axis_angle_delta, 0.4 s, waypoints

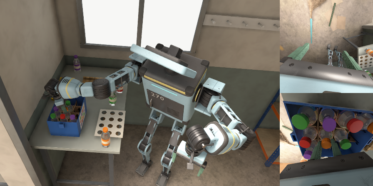R 453 -539 165, -15 14 -98, -66 -75 0, 30. L 528 307 377, 0 0 -100, 0 -100 0, 110. Base. Camera 1113 356 1255, -66 -35 -66, -52 85 7

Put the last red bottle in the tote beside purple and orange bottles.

right position: 0.0 0.0 0.0; gripper: 4.4
left position: 0.0 0.0 0.0
base: 0.0 0.0 0.0
